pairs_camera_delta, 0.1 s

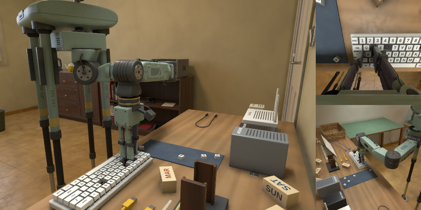R -85 143 659, 0 97 23, -48 20 -85, 26. Base. Camera 1061, 0 -97 -23

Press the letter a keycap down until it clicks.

position x=-3 y=-5 z=-5 rotation rx=-0.8 ry=-0.1 rz=+0.4
